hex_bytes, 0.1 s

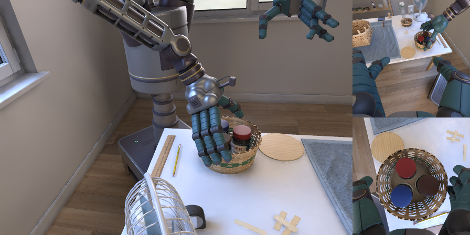R 148 539 721, 48 84 -23, -44 0 -90, 202, tips 0 -139 218, 37 137 221, 0 137 221, -37 137 221. L 419 290 1040, -32 52 -79, -92 2 38, 146, tips 0 89 232, 37 -157 213, 0 -85 235, -37 -157 213. Camera 632, -4 53 85, 100 8 0

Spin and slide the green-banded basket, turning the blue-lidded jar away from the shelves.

8008008008008008000008007F37F480080080080080080080080080080080080080080080054980080080080080980F80080080080080980F
